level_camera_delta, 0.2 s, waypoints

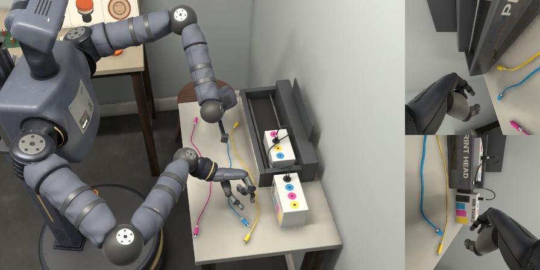R 95 1089 680, 44 63 -64, 85 -7 52, 12, tips 15 28 125, 15 65 125, 6 44 74, -10 40 66, -22 39 59. L 23 1089 1097, -37 64 67, -87 1 -49, 11, tips 15 -28 124, 15 -66 125, 6 -43 74, -10 -40 66, -21 -39 60. Base. Camera 1190, -2 76 65, 100 3 0

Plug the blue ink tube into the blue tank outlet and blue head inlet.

R493551495484492500501t500501500i500501500m500500500r500500499l500500500 L488551521513502509499t500500500i500500500m500500500r500500500l501500499 B500500500
